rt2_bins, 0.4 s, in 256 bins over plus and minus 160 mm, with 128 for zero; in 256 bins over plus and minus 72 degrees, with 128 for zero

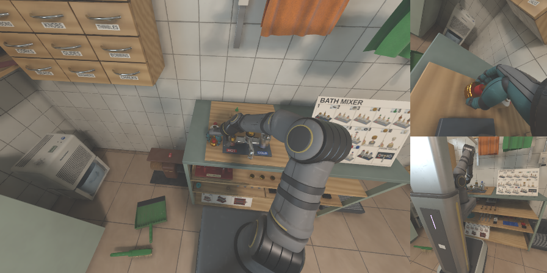R 487 165 789, 0 0 -100, 46 89 0, 35, tips 13 15 104, 17 62 105, 3 62 106. Base. Camera 16 166 1405, 63 6 -77, 9 -100 0

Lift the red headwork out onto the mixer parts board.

0 128 128 128 128 128 128 128 127 115 131 129 138 130 127 134 129 128 128 128
